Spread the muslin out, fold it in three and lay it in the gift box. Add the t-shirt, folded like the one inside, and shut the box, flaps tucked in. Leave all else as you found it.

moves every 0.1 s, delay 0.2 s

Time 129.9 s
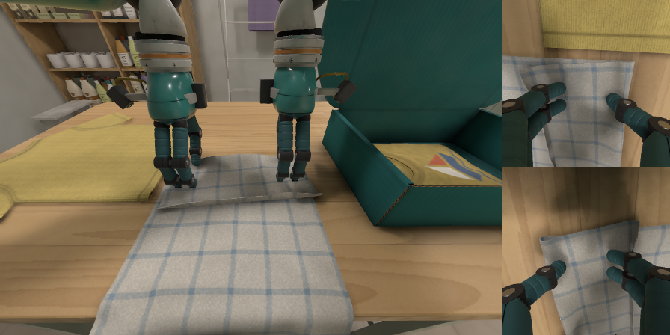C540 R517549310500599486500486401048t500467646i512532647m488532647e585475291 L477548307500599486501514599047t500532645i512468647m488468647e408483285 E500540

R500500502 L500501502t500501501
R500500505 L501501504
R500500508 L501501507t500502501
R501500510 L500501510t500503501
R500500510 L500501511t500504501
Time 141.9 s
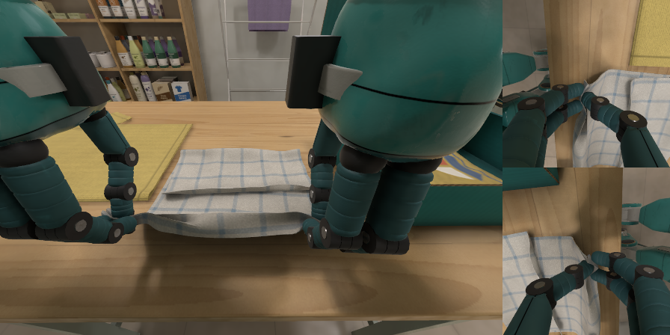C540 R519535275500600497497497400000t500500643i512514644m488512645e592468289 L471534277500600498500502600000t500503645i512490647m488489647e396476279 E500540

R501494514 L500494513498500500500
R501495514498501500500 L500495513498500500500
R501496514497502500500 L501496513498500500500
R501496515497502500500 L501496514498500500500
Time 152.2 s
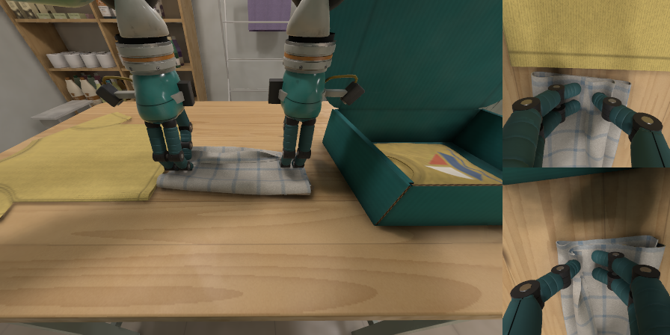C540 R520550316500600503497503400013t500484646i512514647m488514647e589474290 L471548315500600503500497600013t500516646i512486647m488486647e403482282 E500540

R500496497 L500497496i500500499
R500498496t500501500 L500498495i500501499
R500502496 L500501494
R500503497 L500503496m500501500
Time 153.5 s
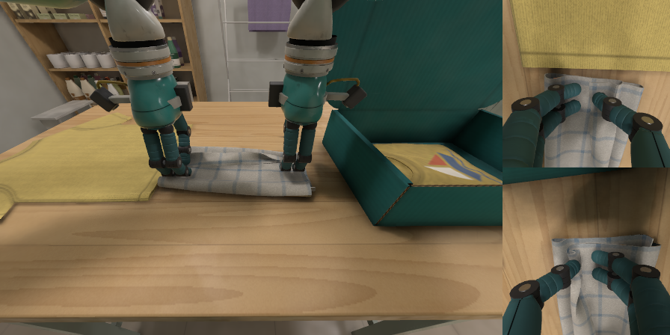C540 R520550314500600504497504400012t500485645i512514646m488514647e589474290 L471549312500600504501496600013t500516646i512486646m488486646e402481282 E500540

R501503501t500491500i500510500m500510500 L500503501t500509499i500490501m500489500
R501503502t500480500i500521500m500521500 L500503503t500520499i500479501m500478500
R501503503t500470499i500530499m500530498 L500503504499500500500t500531498i500466500m500467499
R500503503499500500500t500472498i500529499m500529498 L500502503t500531498i500463499m500465498
R500503503t500490499i500524498m500523497 L499503502t500525497i500467498m500471497
R500502502t500502501i500517499m500515499 L499503503t500519498i500474497m500481497
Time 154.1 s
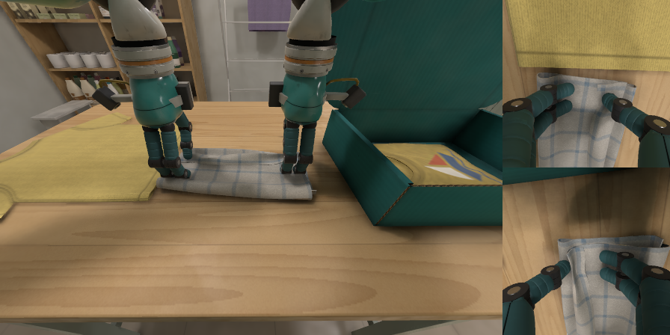C540 R520550315500600504497504400043t500468646i512528646m488528646e589474290 L471548313500600503500497600042t500532645i512474646m488471646e403481282 E500540

R500502503t500507502i500510500m500508500 L499503503t500503501i500493500m500495500
R500502503500500500500t500505501i500504501m500502501 L500502503t500482502i500514502m500514502
R500502503i500500502m500497501 L500501503500500500500t500470500i500526501m500525502
R500502503500500500500i500496502m500493502 L500502504t500494501i500509502m500509502
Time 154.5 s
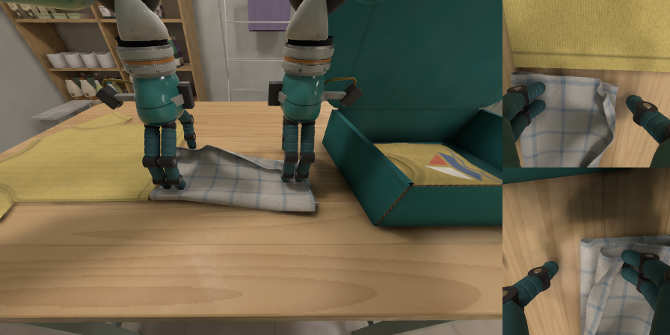C540 R520551316500600502497502400074t500459645i512549644m488551644e588474290 L471549314500600502501498600095t500556643i512444644m488443643e403481282 E500540

R500502504i500494502m500491502 L500502504t500506501i500504501m500504501
R500502504i500491502m500490501 L500502504t500508501
R500502505i500489502m500489501 L500503504500500500500t500496500i500501501m500501501
R501503505500500500500i500489501m500490500 L500503504t500482498i500511500m500511500
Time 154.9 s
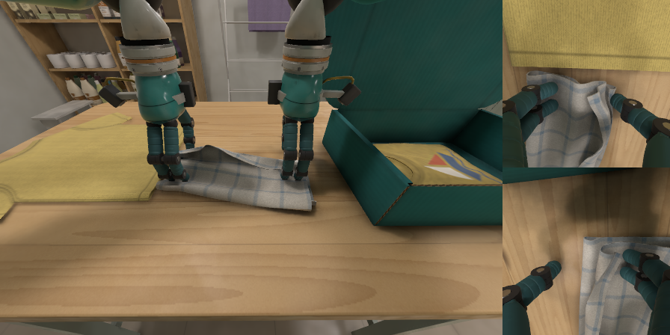C540 R520550317500600501497501400070t500461646i512550645m488548646e588474290 L471549315500600502501498600065t500541645i512458646m488458646e404481283 E500540

R501503505i500489501m500491500 L500503505t500480497i500514499m500514499
R500503505i500490500 L499503505t500487498i500512499m500512499
Ri500491500m500496500 L499503505t500494499i500509499m500509499
R500503503i500492500 L499502505500500500500t500498501i500505501
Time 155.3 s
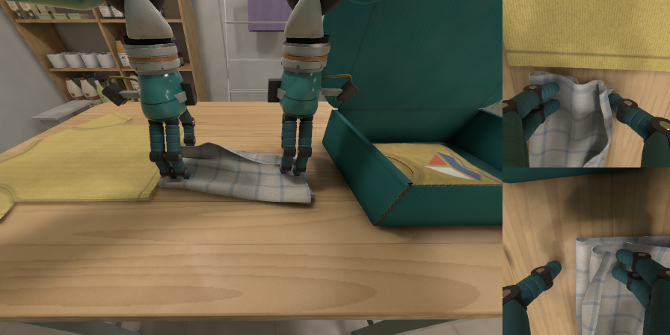C540 R520550319500600500497500400061t500461646i512542647m488537646e587474291 L472549316500600501501499600049t500529644i512464646m488463646e405481283 E500540

Ri500493500 L500502504t500500501m500504500
Rm500500501 L500502504m500502501
Rm500501501 Lt500501501
Ri500497501m500502501 Lt500501501
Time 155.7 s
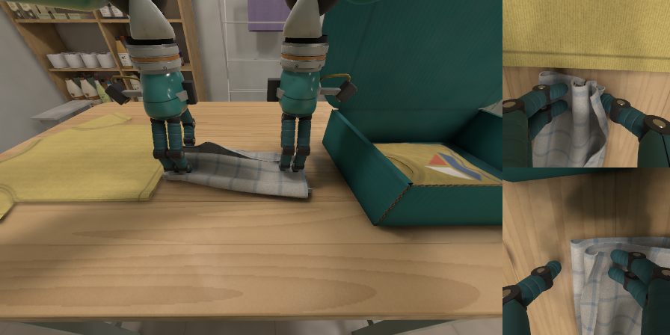C540 R520550319500600500497500400057t500461646i512536646m488534646e587474291 L471549318500600500501500600036t500524644i512471645m488471645e405481284 E500540

Ri500498501m500503500 Lt500501501
Ri500499501
R501503501i500499500m500504500
Ri500500501m500504500 Lt500501500
Ri500501500
Rm500503500 Li500500501
Ri500501500m500503500
Ri500501500 Li500485501m500485501
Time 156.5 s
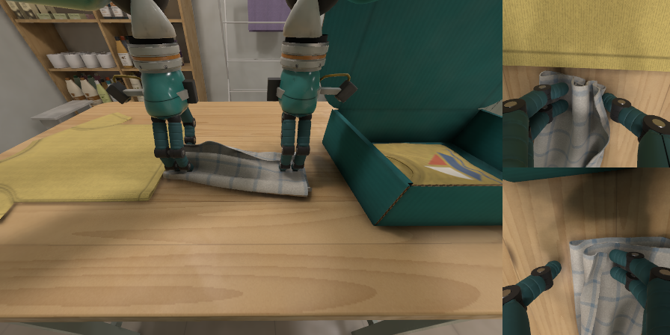C540 R520550320500600501497501400058t500461646i512535647m488537647e587474291 L472549318500600500501500600038t500526645i512471646m488471646e406481284 E500540

Ri500502500
Li500485501m500485501
Ri500502501 Li500485500m500485500
Li500486500m500486500
Ri500502501 Li500488500
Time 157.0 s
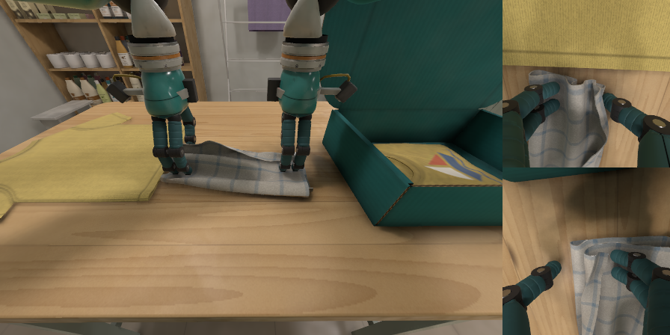C540 R520550320500600501497501400059t500461646i512536646m488538646e587474291 L471548319500600501500499600050t500526645i512460647m488459647e406481284 E500540

Li500492500
Ri500503501m500501500
hold
hold
